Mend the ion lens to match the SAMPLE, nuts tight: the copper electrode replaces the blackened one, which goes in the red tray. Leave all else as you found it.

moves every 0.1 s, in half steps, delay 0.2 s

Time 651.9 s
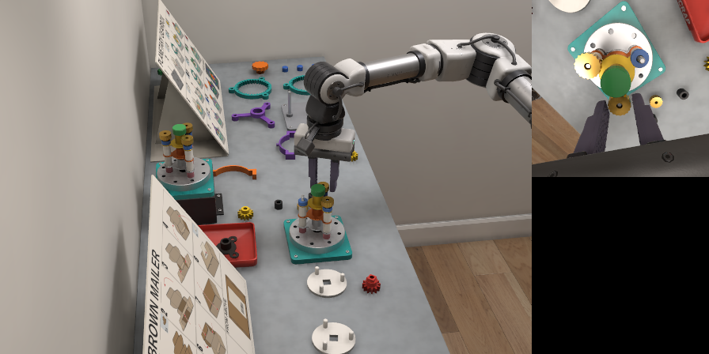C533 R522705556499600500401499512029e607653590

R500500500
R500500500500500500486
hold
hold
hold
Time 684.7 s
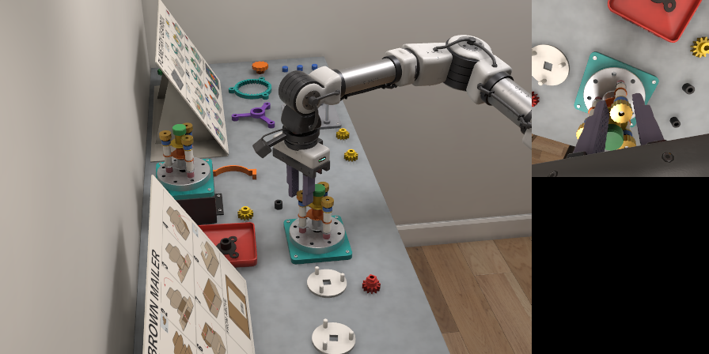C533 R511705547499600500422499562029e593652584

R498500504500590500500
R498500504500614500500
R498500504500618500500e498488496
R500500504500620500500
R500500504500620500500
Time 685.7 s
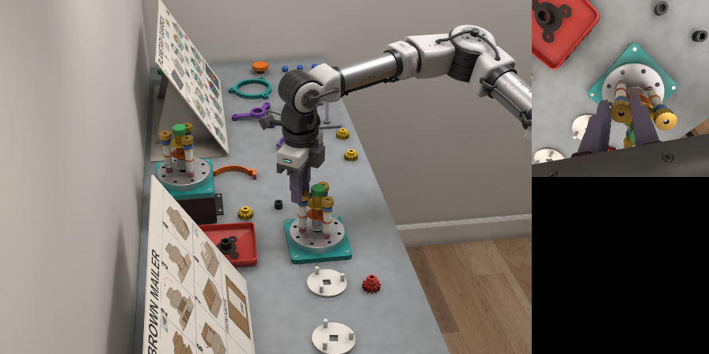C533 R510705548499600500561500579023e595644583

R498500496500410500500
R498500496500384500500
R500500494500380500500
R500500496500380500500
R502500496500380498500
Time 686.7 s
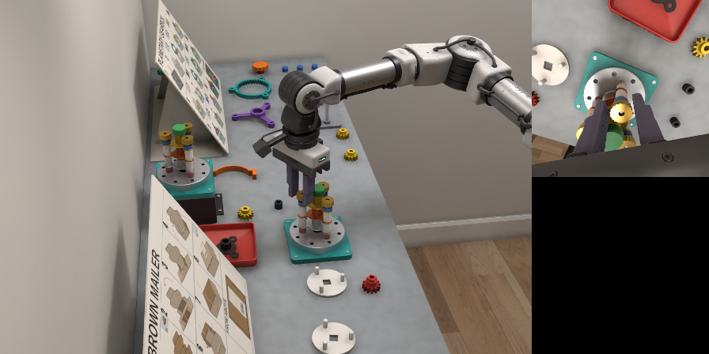C533 R511705547499600500422499562029e593652584

R498500504500588500500
R498500504500614500500
R498500504500620500500e502488498
R500500504500620500500
R500500504500618500500
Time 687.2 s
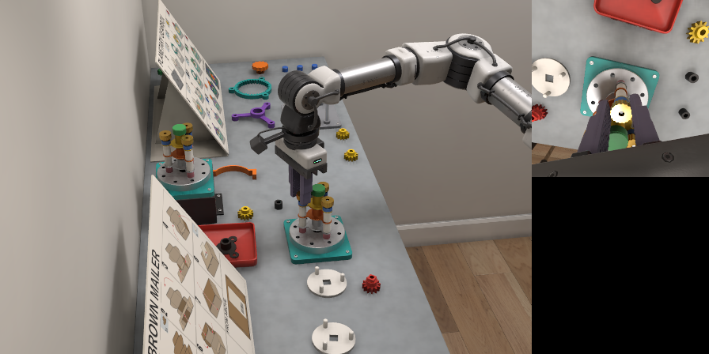C533 R510705547499600500466500594024e594649584

R502500504500618500500
R502500504500612500510
R502500502500574500505
R502500500500532500500
R500500500
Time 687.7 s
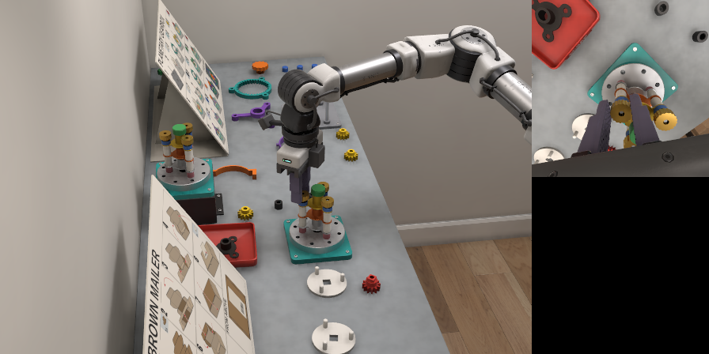C533 R510705548499600500561501579024e595644583

hold
hold
hold
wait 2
R500500498500454500500
R498500496500408500500
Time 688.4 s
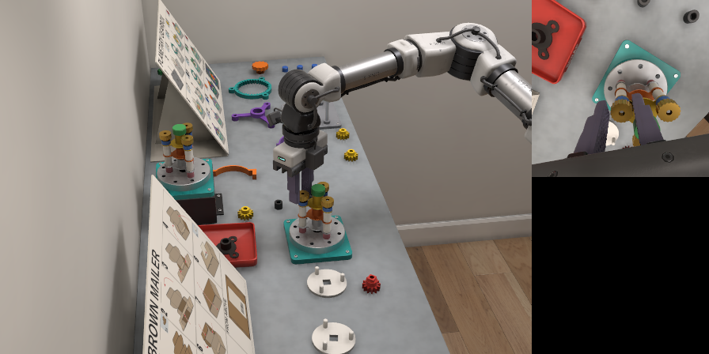C533 R510705548499600500566501576029e595644583

R498500496500382500500
R500500496500380500500
R500500496500380500500
R502500494500380498500
R502500494500380500500
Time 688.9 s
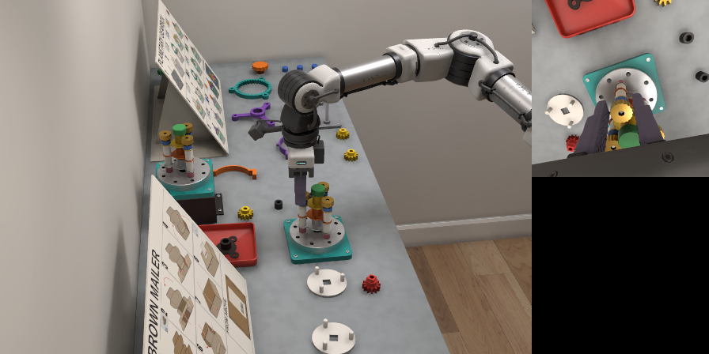C533 R510705547499600500479500598029e594649584

R502500496500388500486
R502500500500428500500
R500500500500478500500
R500500502500542500500
R498500504500590500500
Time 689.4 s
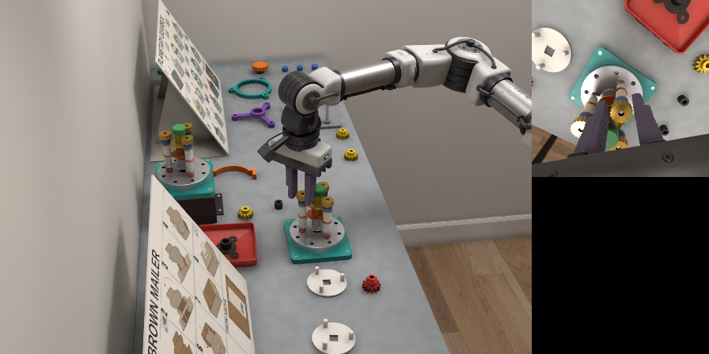C533 R511705547499600500419499559024e593652584

R498500504500614500500
R498500504500618500500e502488498
R500500504500618500500
R500500504500620500500
R502500504500620500500
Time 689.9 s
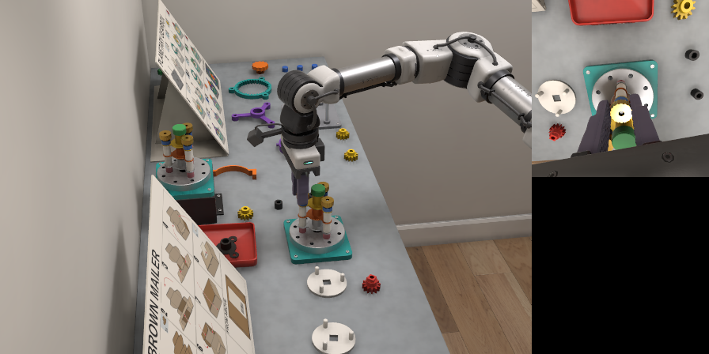C533 R510705548499600500497500600024e594648584

R502500504500612500510
R502500502500574500505
R502500500500524500500
R500500498500460500500
R498500496500410500500
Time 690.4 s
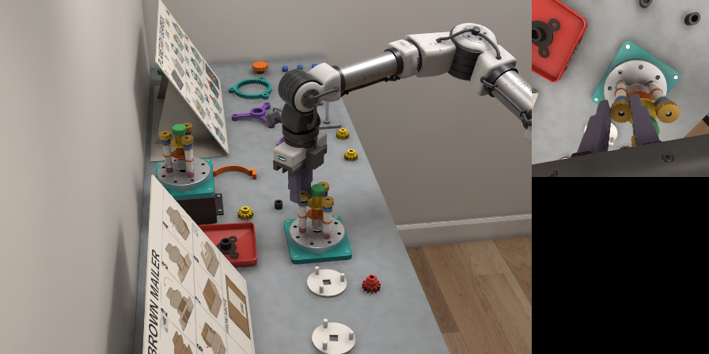C533 R510705549499600500565501576024e595644583

R498500496500384500500
R500500494500380500500
R500500494500380500500
R502500496500380500500
R502500496500380500500
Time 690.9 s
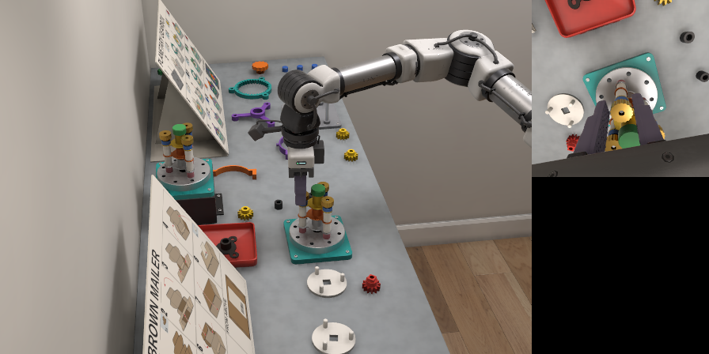C533 R510705547499600500479500598029e594649584

R502500498500388500486
R502500498500426500500
R500500498500478500500
R498500502500542500500
R498500502500590500500
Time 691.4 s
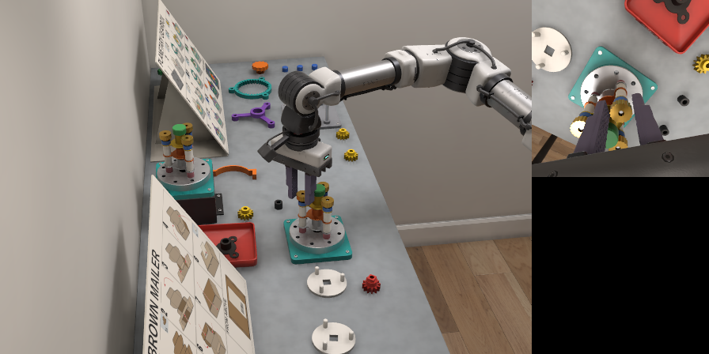C533 R511705547499600500419499559025e593652584

R498500504500614500500e500488498
R498500504500620500500
R500500504500620500500
R500500504500620500500
R502500504500618500500
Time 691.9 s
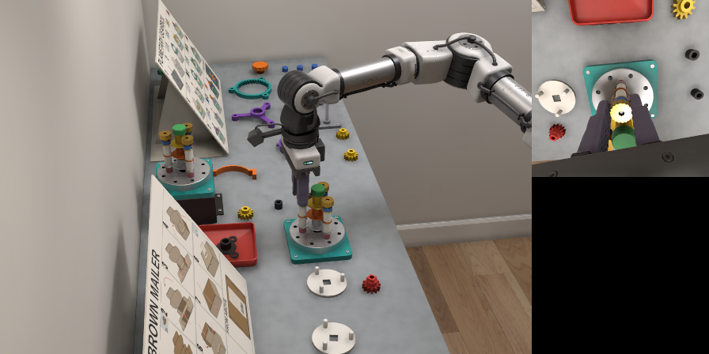C533 R510705548499600500497500600024e594648584

R502500504500610500510
R502500502500574500505
R500500500500524500500
R500500498500460500500
R498500496500410500500
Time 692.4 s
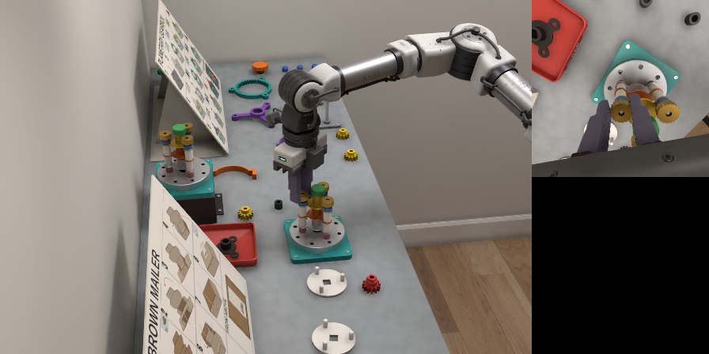C533 R510705548499600500564501576031e595644583

R498500496500386500500
R498500496500380500500
R500500496500380500500
R502500494500380500500
R502500496500380500500
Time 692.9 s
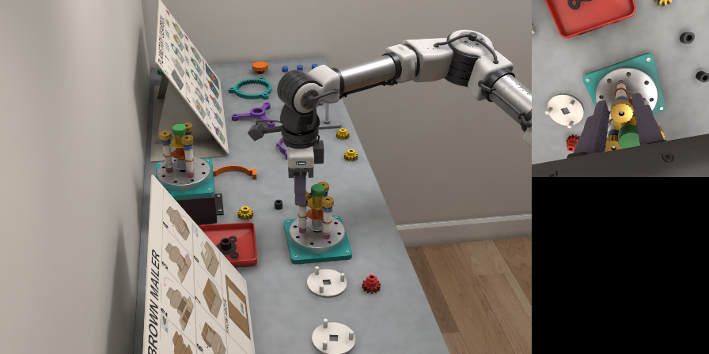C533 R510705547499600500479500598029e593649584

R502500496500388500486
R502500498500428500500
R502500500500478500500
R500500502500542500500
R498500502500588500500e498496498
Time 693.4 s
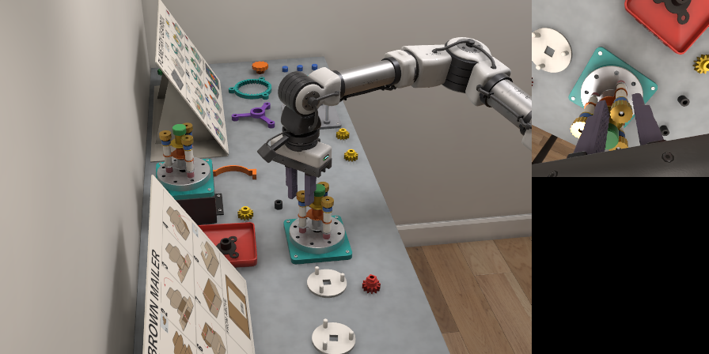C533 R511705547499600500420499559028e593652584

R498500504500614500500
R498500504500618500500
R500500504500620500500
R500500504500620500500
R502500504500620500500
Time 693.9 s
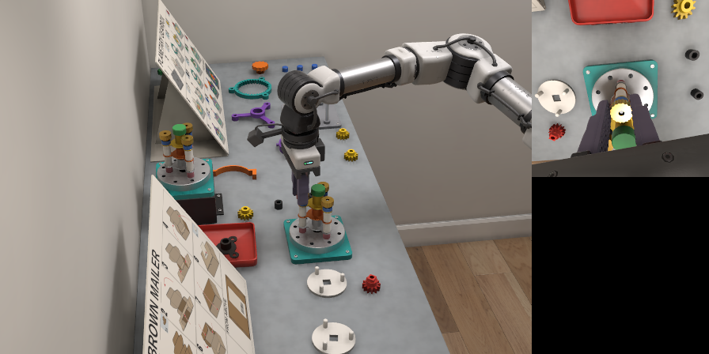C533 R510705548499600500497500600024e594649584

R502500504500612500510
R502500502500574500505
R500500500500524500500
R498500498500460500500
R498500496500410500500
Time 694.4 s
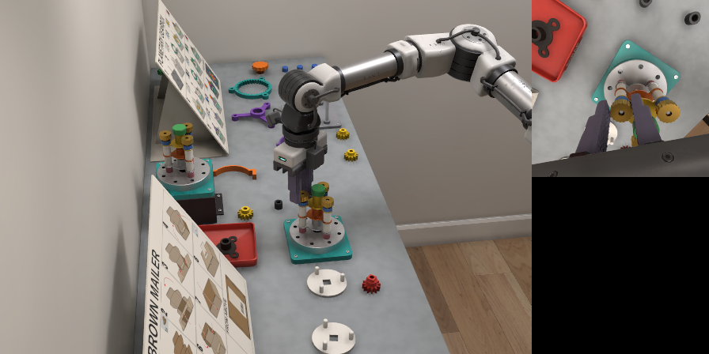C533 R511705548499600500565501576034e595645583

R500500496500384500500
R500500496500380500500
R500500496500380500500
R500500494500380500500
R502500496500380500500
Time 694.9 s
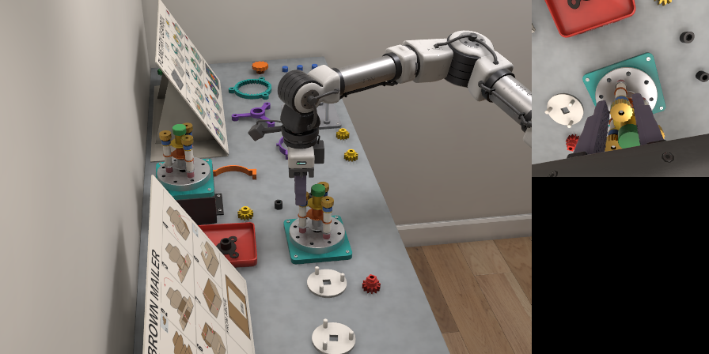C533 R510705547500600500479500598029e594649584

R502500498500388500486
R502502498500428500500
R500500498500478500500
R500500500500542500500
R498498504500588500500
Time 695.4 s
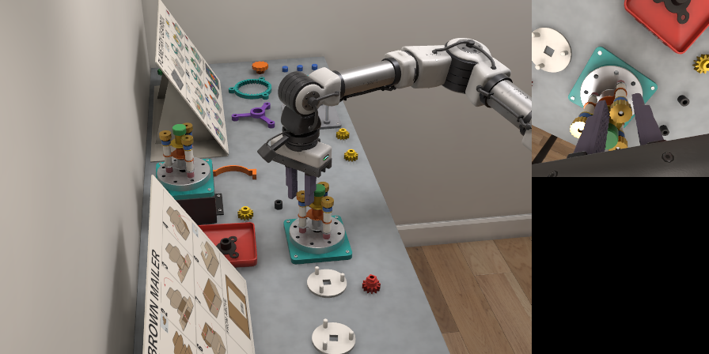C533 R511705547499600500419500559024e593652584

R498498504500614500500
R498498504500620500500e502488498
R500498504500620500500
R500498504500618500500
R502498504500618500500
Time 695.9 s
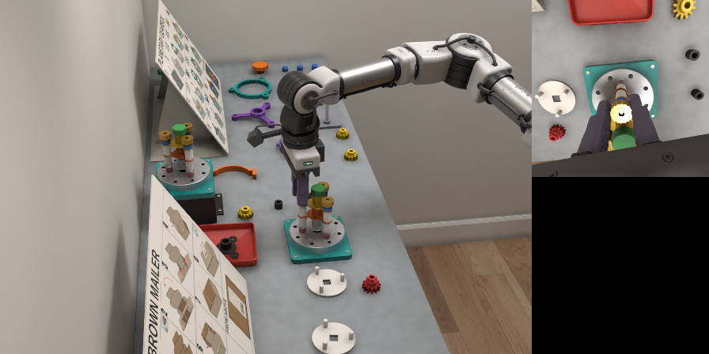C533 R510705548499600500497500600024e594649584

R502498504500612500510
R502498502500576500505
hold
hold
R500498498500502500500
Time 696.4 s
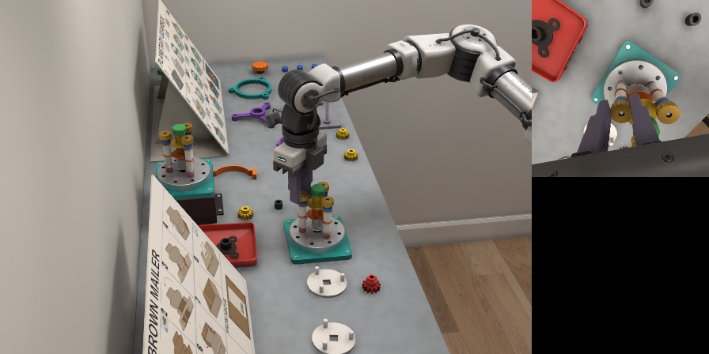C533 R510705549499600500565501576024e595645583

R500500500
hold
hold
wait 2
R500500498500458500500
R500500498500418500500
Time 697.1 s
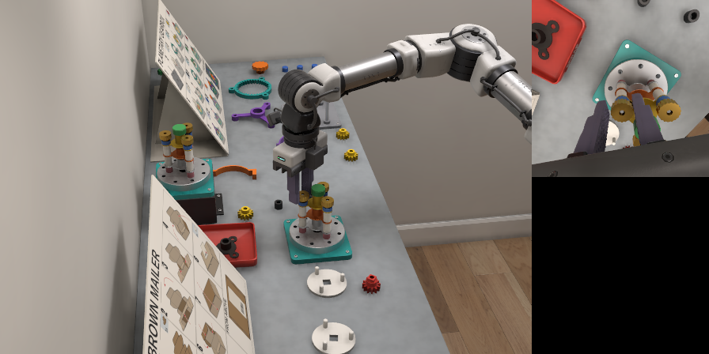C533 R510705548499600500566501575029e595645583

R500502496500396500500
R498502496500394500500
R498500496500394500500
R500500496500394500500
R502500496500394500500
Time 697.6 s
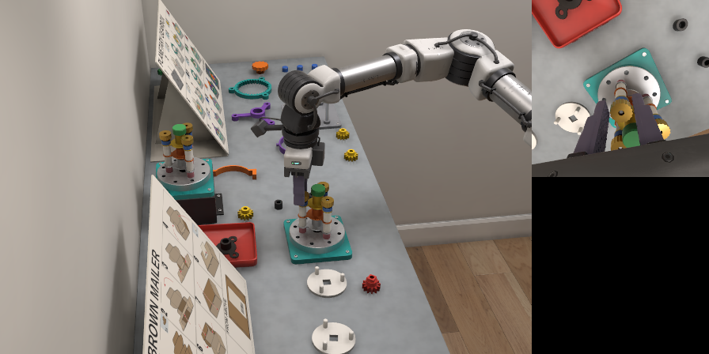C533 R510705548499600500499500600029e594649584

R502500496500400500500
R502500498500436500500
R502500498500474500500
hold
R500500500500500500486
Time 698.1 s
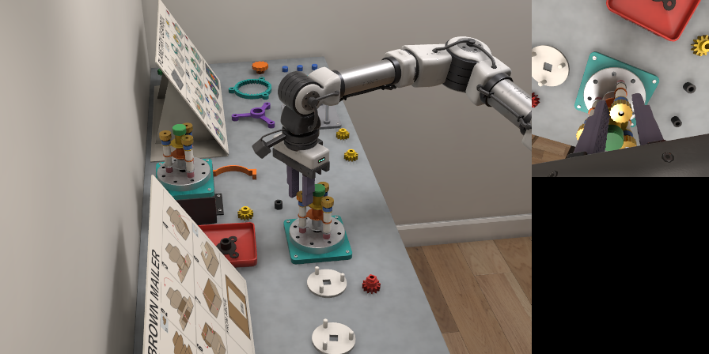C533 R510705547499600500431499573029e593652584

hold
hold
hold
hold
hold
R500500500500504500500
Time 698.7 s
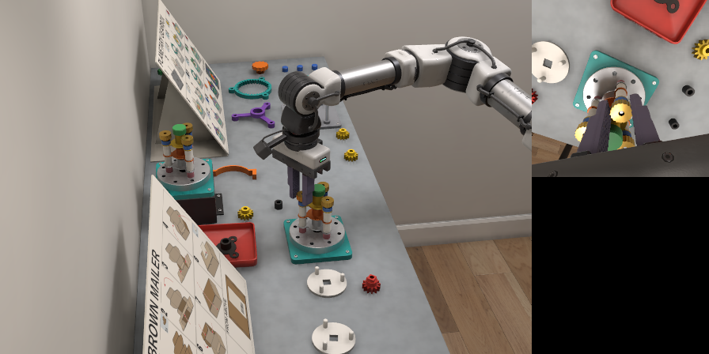C533 R511705547499600500431499572024e593652584

R500500502500528500500
R498500502500556500500
R498500502500572500500
R498500502500574500500
R500500504500574500500e502494500
R500500504500574500500
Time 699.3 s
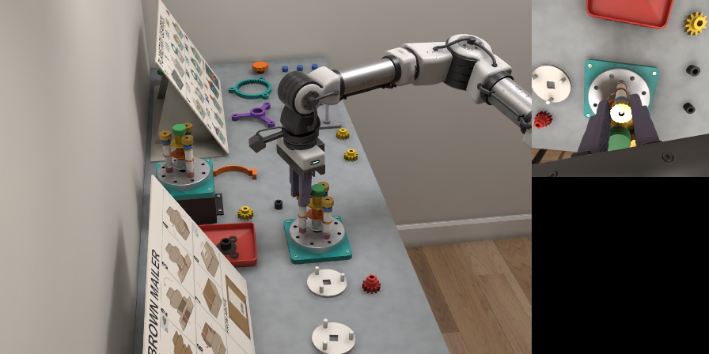C533 R510705547499600500467500594024e593650584

R500500502500574500500
R500500502502576500500
R500500502502576500500
R502500502500570500500
R500500502500546500500
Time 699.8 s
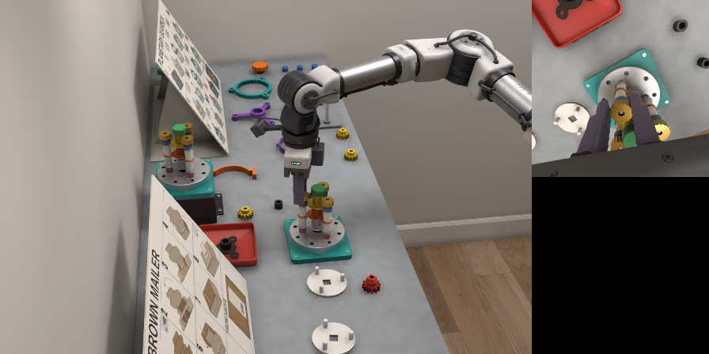C533 R510705548499600501530500596024e594647584

R500500500500520500500
hold
hold
R500500500500524500500
R500500502500544500500
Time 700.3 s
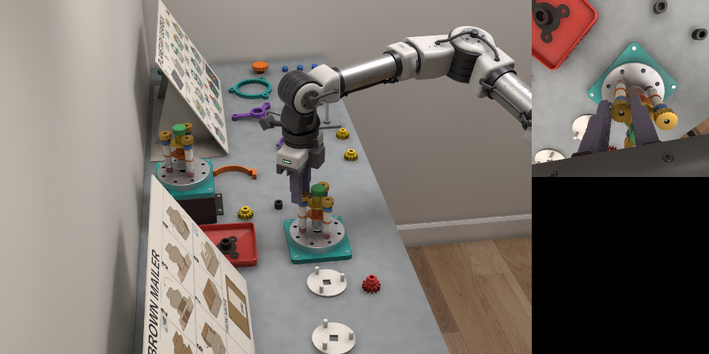C533 R510705548499600500548500588023e594646583

R500500502500538500500
R500500500500518500500
hold
hold
R500500500500502500510
